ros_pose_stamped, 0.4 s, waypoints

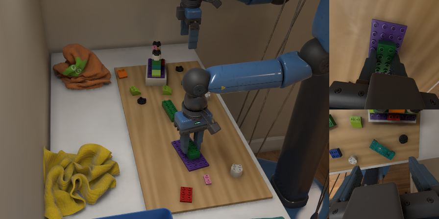R 318 -211 183, 0 0 -100, 0 -100 0, 94. L 408 183 43, -1 0 -100, -99 -17 1, 31. Base. Camera 693 989 825, -19 -77 -61, -98 22 4
right_pose: {position: {x: 0.3180, y: -0.2110, z: 0.1832}, orientation: {x: 1.000, y: 0.000, z: 0.000, w: 0.000}}
right_gripper: {position: 0.0940}
left_pose: {position: {x: 0.4084, y: 0.1830, z: 0.0433}, orientation: {x: 0.765, y: -0.644, z: -0.002, w: 0.002}}
left_gripper: {position: 0.0305}
base: {forward: 0.0000, left: 0.0000, turn_left: 0.000}

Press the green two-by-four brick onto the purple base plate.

right_pose: {position: {x: 0.3178, y: -0.2110, z: 0.1833}, orientation: {x: 1.000, y: 0.000, z: 0.000, w: 0.000}}
left_pose: {position: {x: 0.4086, y: 0.1829, z: 0.0329}, orientation: {x: 0.766, y: -0.643, z: -0.002, w: 0.002}}
left_gripper: {position: 0.0005}
base: {forward: 0.0000, left: -0.0001, turn_left: 0.000}
